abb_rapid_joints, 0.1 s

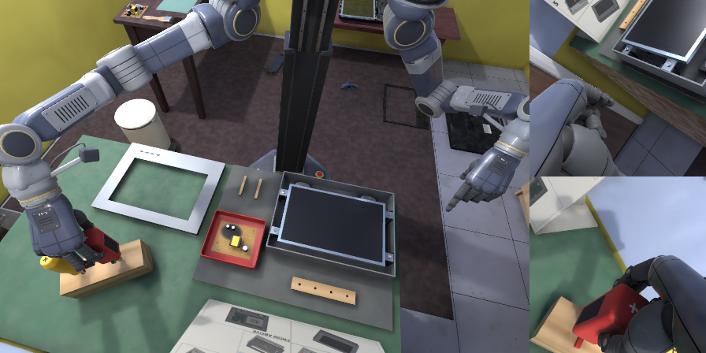R joints 53 80 -61 44 86 -74 -42, 625 -450 1029, -1 0 -100, 90 44 -1, 36, tips 15 21 124, 24 72 125, 6 72 125, -9 40 60, -21 40 54. L joints 84 43 -50 101 68 -98 -40, 404 390 975, 0 0 -100, -83 56 0, 72, tips 15 13 123, 15 -106 124, 6 -44 75, -10 -40 66, -21 -39 60. Torso joints 605. Base. Camera 760 -86 1576, -52 -3 -86, -8 100 1
T_ROB_R: MoveAbsJ [53.2,80.0,-61.0,44.0,85.8,-73.9,-41.5], vmax, fine, tool0;
T_ROB_R: g_MoveTo 35.6;
T_ROB_R: Set_thumb [15.1,21.3,124.3];
T_ROB_R: Set_index [23.6,71.8,125.3];
T_ROB_R: Set_middle [5.9,71.9,124.9];
T_ROB_R: Set_ring [-9.5,40.0,60.1];
T_ROB_R: Set_little [-20.7,39.8,54.2];
T_ROB_L: MoveAbsJ [84.2,43.1,-50.4,101.1,68.1,-98.2,-40.5], vmax, fine, tool0;
T_ROB_L: g_MoveTo 72.4;
T_ROB_L: Set_thumb [15.4,12.7,122.7];
T_ROB_L: Set_index [15.1,-105.8,123.6];
T_ROB_L: Set_middle [6.2,-43.6,74.5];
T_ROB_L: Set_ring [-9.6,-40.5,65.7];
T_ROB_L: Set_little [-21.4,-39.0,60.1];
Set_torso [604.9];
Set_base [0.0,0.0,0.0];

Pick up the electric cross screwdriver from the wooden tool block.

T_ROB_R: MoveAbsJ [53.2,80.3,-60.9,43.9,85.9,-74.1,-41.4], vmax, fine, tool0;
T_ROB_R: g_MoveTo 21.0;
T_ROB_R: Set_thumb [19.1,60.4,109.1];
T_ROB_R: Set_index [21.2,50.3,118.3];
T_ROB_R: Set_middle [5.2,51.4,117.0];
T_ROB_R: Set_ring [-9.5,41.0,57.1];
T_ROB_R: Set_little [-20.7,39.8,52.2];
T_ROB_L: g_MoveTo 72.3;
T_ROB_L: Set_index [15.0,-105.9,123.7];
T_ROB_L: Set_middle [5.5,-43.6,74.1];
T_ROB_L: Set_ring [-9.7,-40.7,65.0];
T_ROB_L: Set_little [-20.8,-39.3,59.7];
Set_base [0.0,0.1,0.0];
